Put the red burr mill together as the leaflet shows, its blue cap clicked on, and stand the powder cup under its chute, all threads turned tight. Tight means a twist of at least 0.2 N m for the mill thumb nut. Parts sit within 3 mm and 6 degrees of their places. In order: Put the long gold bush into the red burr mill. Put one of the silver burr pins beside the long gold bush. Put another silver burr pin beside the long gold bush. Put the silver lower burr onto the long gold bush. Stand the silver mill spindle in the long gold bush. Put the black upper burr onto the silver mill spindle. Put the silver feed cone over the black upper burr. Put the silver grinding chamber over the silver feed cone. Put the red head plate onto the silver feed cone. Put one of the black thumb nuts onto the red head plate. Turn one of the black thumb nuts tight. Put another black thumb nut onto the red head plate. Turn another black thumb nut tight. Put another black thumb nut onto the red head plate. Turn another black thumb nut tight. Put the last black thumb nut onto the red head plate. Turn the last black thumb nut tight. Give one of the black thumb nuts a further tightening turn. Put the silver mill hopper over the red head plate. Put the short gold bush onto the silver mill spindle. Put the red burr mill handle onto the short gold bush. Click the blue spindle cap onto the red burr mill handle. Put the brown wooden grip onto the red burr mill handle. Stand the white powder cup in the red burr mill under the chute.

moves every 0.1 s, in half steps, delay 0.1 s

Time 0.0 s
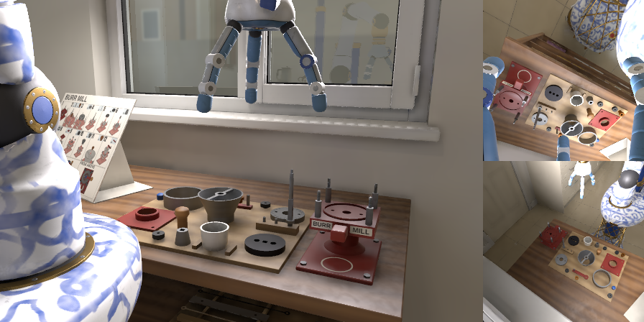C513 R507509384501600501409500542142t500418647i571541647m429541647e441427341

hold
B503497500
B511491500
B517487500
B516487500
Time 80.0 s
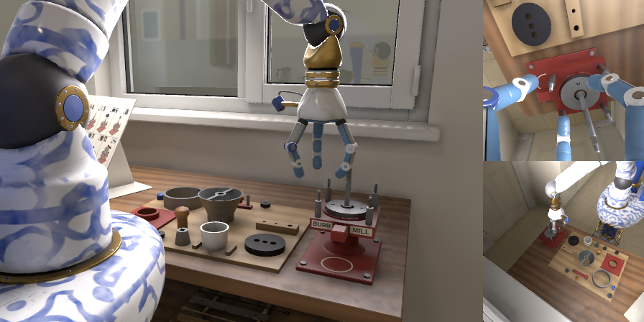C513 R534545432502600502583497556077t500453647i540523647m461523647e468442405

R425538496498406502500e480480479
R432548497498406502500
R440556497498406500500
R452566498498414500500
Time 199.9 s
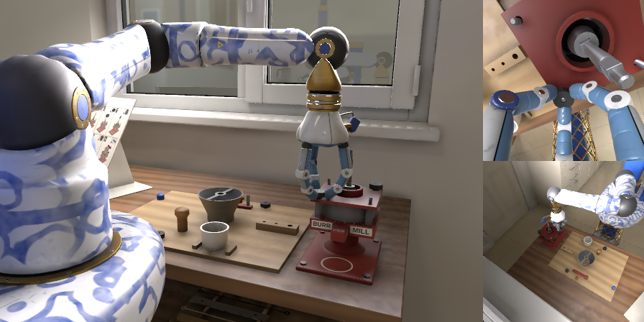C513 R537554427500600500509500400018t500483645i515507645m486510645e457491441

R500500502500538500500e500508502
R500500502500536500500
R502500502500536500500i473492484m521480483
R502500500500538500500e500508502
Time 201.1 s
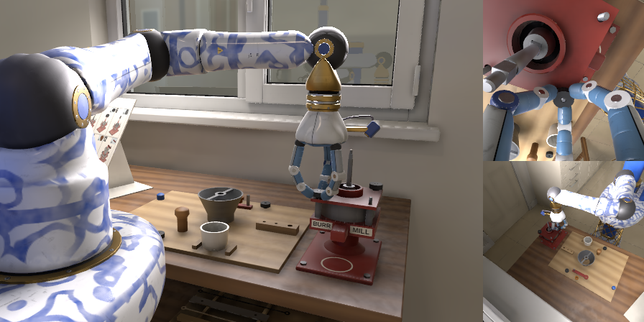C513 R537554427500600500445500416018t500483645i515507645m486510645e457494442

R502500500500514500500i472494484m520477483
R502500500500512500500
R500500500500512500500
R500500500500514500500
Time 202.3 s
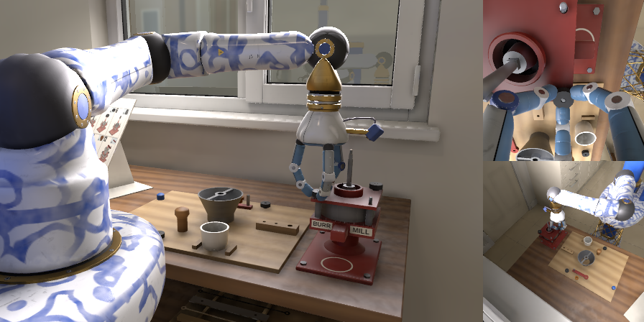C513 R537554427500600500416500446018t500483645i514509645m485508646e457496442

R502498500500536498500e500512502
R502500500500528500500
R502500500500520500500
R500500500500498500500
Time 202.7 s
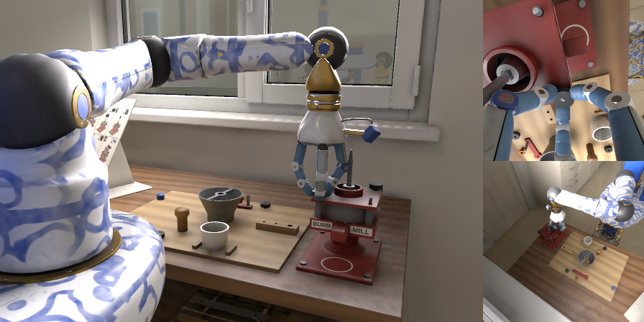C513 R537554427500600500407500464018t500483645i515509645m485508646e457497442

Rm522479482
hold
hold
hold
R500498500500518500500
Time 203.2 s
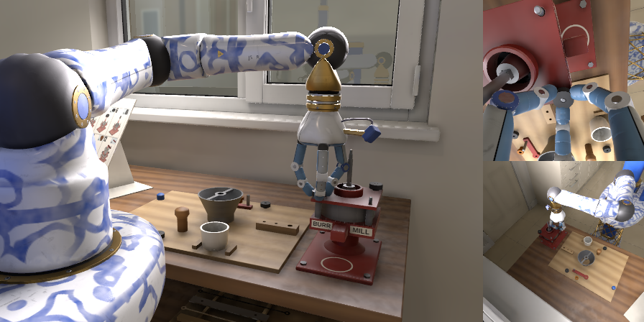C513 R537554427500600500408500460018t500483645i514509645m485508646e457497442

R502498500500532500500
R502498500500538500500e500512502
R500498500500538500500
R500498500500530500500
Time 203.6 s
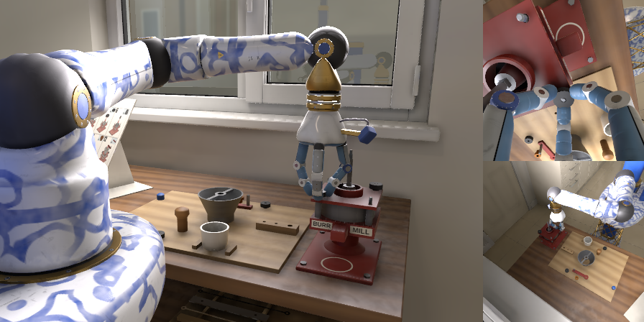C513 R537554427500600500401500483018t500483645i516508645m486509646e457498442

R500500500500488500500
Ri472496484
Rm521477481
hold
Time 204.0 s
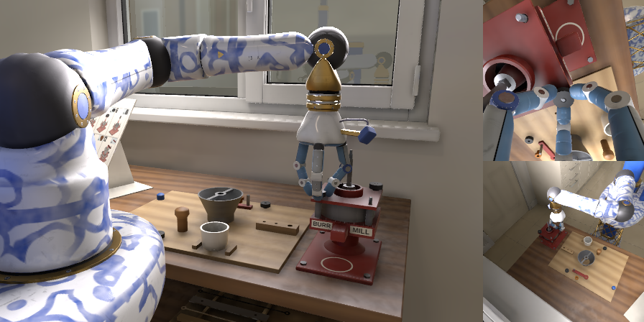C513 R537554427500600500403500478020t500482645i517508646m485510646e457497442

hold
Rt500510495i485495492m514489491
Rt500501500i498500500m501499500
Rt500499500i500501500m499500500
Rt500499500i501501500m498500500
Rt500499499i500501499
hold
R498492498t500497500i502502500m497501500
R492474497t500497500i502503500
R473466494500490500500i502502500e480484500
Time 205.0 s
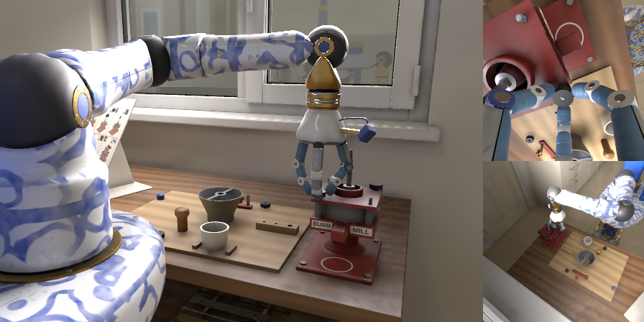C513 R536550427500600500403500477028t500478645i519511646m482511646e457496442

R445474490500472500500t500499500i502501500m497501500e446492504
R423488488500448500500t500499501i502501500m497501500e430488502
R421500490500426500500t500498501e424484498
R425508494498412500500t500498501i502501500e425486494
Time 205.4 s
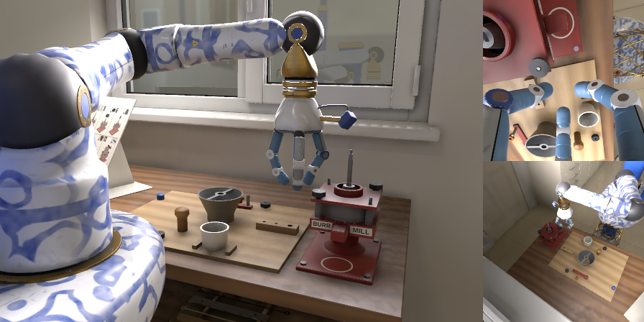C513 R522549425501600501417501445032t500477646i521512646m479512646e443493442

R430512498498406500500i501501501e429484490
R432514501498406502500t500499501e433486487
R434516503498406502500e435488485
R436516505498406502500e434484481
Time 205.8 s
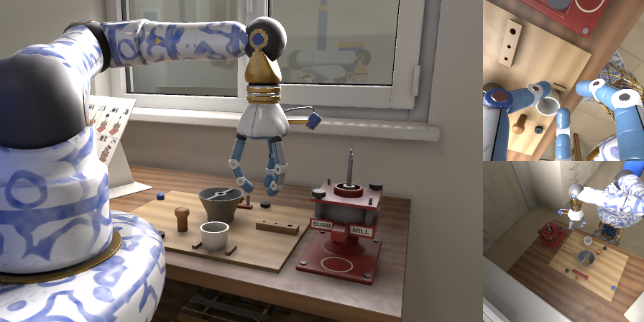C513 R508552425501600501472501404034t500475647i522513647m479512646e427490440

R436518507500406500500e434484477
R436518507500406500500e436490475
R437518511500406502500e440488473
R437520513498406502500e439486469
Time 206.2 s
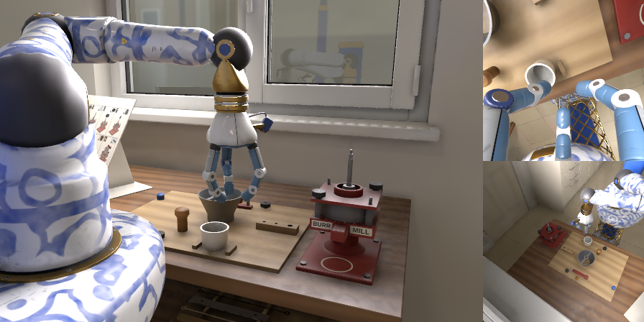C513 R494556427500600501541501409034t500475647i522513647m478512646e413487434

R439520515500406500500e441488467
R439522517500406500500e445490464
R441522519500406500500e447488462
R439522521500406502500e453490464
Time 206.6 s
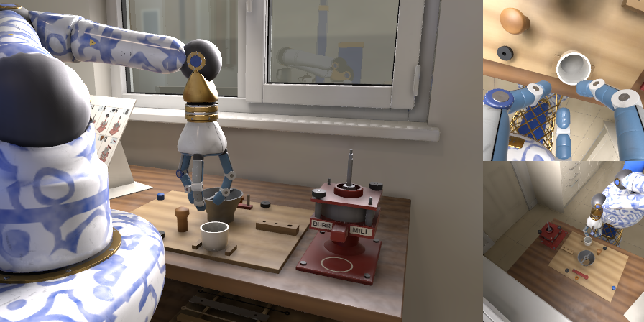C513 R480561430501600501591500458034t500475647i522513647m478512646e400485426

R441522521500408502500e453490464
R438526527500412500500e455496461
R430530534500418500500e455504459
R433532535500438500500e459508463
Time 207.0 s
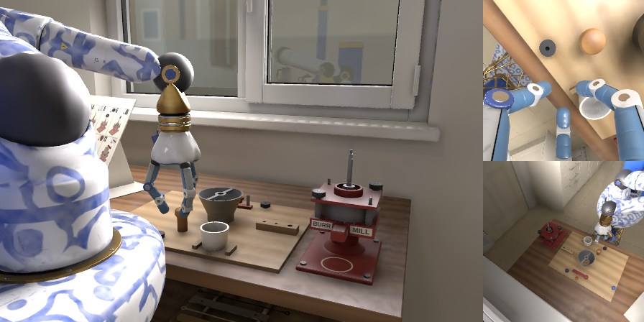C513 R466567436500600501598500522034t500475647i522513647m478512646e389485417

R450528528500468500500e472510474
R467520519500486502500e485510487
R487508509
R498502502
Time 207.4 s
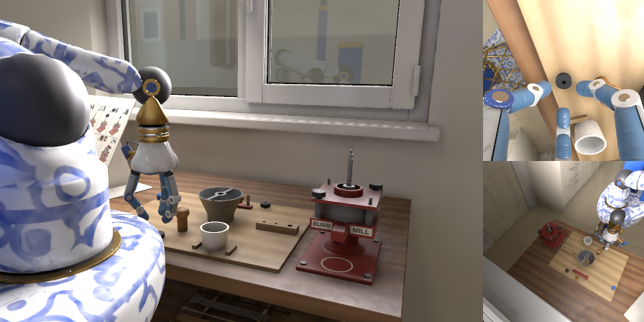C513 R459571441500600500593500537034t500475647i522513647m478512646e385487414

hold
hold
R500514500
R500530500
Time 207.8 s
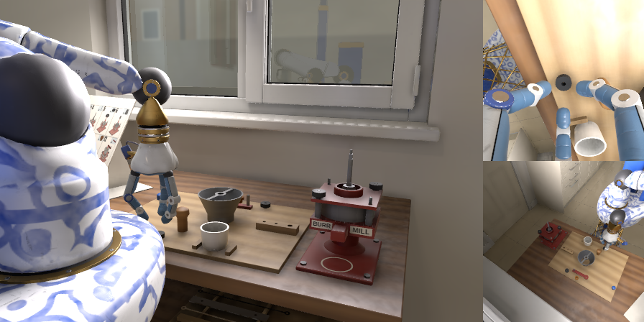C513 R459572441499600501593500537034t500475647i522513647m478512646e385487414

R502536500
R502536498
R500528498
R500520500e498518504
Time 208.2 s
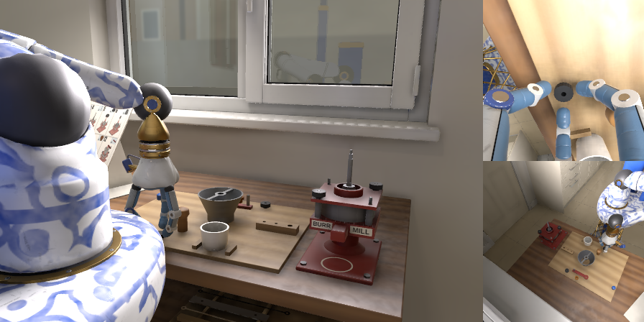C513 R459580441499600500593500537034t500475647i522513647m478512646e386491416

R500510500
hold
hold
Rt500503500i498498500m502499500
Rt500509500i493495500m507496500
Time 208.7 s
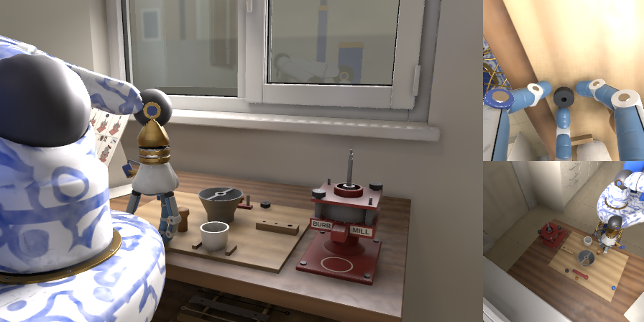C513 R459581441499600501593500537033t500475647i522513647m479512646e386492416

Rt500512500i490494500m510495501
Rt500506500i492496500m507496500
Rt500505497i493496496m506497496
Rt500511493i485491490m514492490
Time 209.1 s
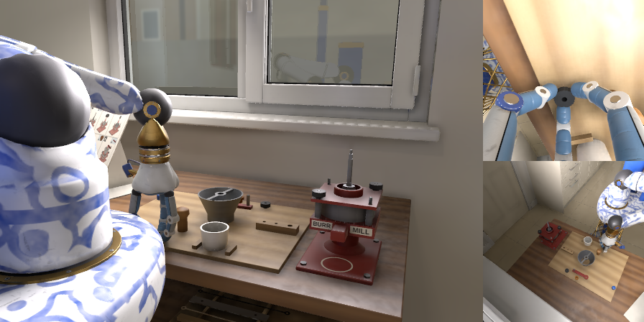C513 R459581441499600501593500537021t500483647i516509648m484509647e386492416

Rt500518489i477487484m522487484
Rt500517491i478488486m521488487
Ri479489487m520488488
hold
